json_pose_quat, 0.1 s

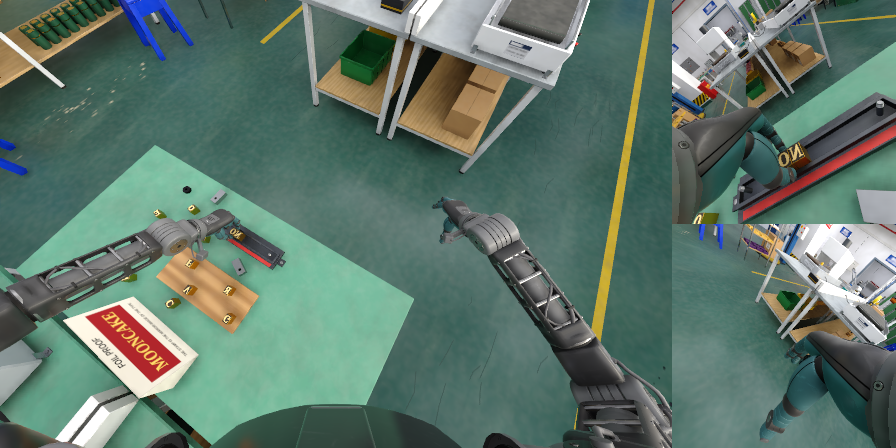R 480 -329 900, 0 0 -100, 100 0 0, 96, tips 15 -12 123, 21 106 124, 4 106 125, -13 107 122. L 471 351 840, 0 0 -100, -87 50 0, 13, tips 15 -26 124, 15 -63 126, 7 -45 62, -10 -43 56. Camera 216 0 1565, 36 0 -93, 0 -100 0
{"right": {"position": [0.480, -0.329, 0.900], "rotation": [0.000, 0.707, 0.707, 0.000], "gripper": 0.096, "thumb": [0.015, -0.012, 0.123], "index": [0.021, 0.106, 0.124], "middle": [0.004, 0.106, 0.125], "ring": [-0.013, 0.107, 0.122]}, "left": {"position": [0.471, 0.351, 0.840], "rotation": [0.002, -0.500, 0.866, -0.001], "gripper": 0.013, "thumb": [0.015, -0.026, 0.124], "index": [0.015, -0.063, 0.126], "middle": [0.007, -0.045, 0.062], "ring": [-0.010, -0.043, 0.056]}}

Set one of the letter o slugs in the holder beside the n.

{"right": {"position": [0.479, -0.329, 0.900], "rotation": [0.000, 0.708, 0.707, 0.000]}, "left": {"position": [0.471, 0.351, 0.842], "rotation": [0.002, -0.500, 0.866, 0.000], "gripper": 0.018, "thumb": [0.015, -0.022, 0.124], "index": [0.015, -0.067, 0.126]}}
